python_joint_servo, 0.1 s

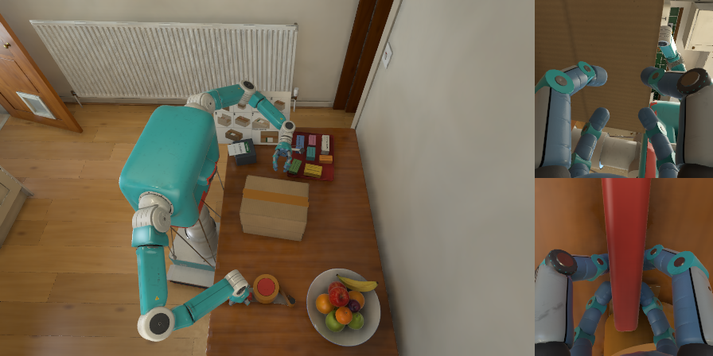R joints 27 74 -55 117 63 -70 -7, 332 -379 782, 2 1 -100, 55 84 2, 27, tips 0 -19 120, 21 0 122, 0 22 122, -20 0 122. L joints 30 63 -48 95 -28 55 -55, 408 197 934, -1 -98 -20, 71 -14 69, 44, tips 0 28 123, 28 0 123, 0 -29 123, -29 0 124. Torso joints 465. Base. Camera 482 -665 2129, -9 55 -83, 98 17 1
right.servo_j([0.478, 1.297, -0.966, 2.045, 1.104, -1.215, -0.118])
right.gripper.move(0.027)
right.move_thumb(0.000, -0.019, 0.120)
right.move_index(0.021, 0.000, 0.122)
right.move_middle(0.000, 0.022, 0.122)
right.move_ring(-0.020, 0.000, 0.122)
left.servo_j([0.527, 1.102, -0.846, 1.666, -0.482, 0.958, -0.957])
left.gripper.move(0.044)
left.move_thumb(0.000, 0.028, 0.123)
left.move_index(0.028, 0.000, 0.123)
left.move_middle(0.000, -0.029, 0.123)
left.move_ring(-0.029, 0.000, 0.124)
torso.move(0.465)
base.move(0.000, 0.000, 0.000)

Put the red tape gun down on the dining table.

right.servo_j([0.471, 1.285, -0.972, 2.030, 1.094, -1.209, -0.115])
right.gripper.move(0.013)
right.move_thumb(0.000, -0.012, 0.117)
right.move_index(0.009, 0.001, 0.116)
right.move_middle(0.000, 0.009, 0.115)
right.move_ring(-0.008, 0.001, 0.115)
left.servo_j([0.527, 1.101, -0.846, 1.665, -0.482, 0.959, -0.957])
left.move_index(0.029, 0.000, 0.123)
left.move_middle(0.000, -0.030, 0.124)
left.move_ring(-0.030, 0.000, 0.123)
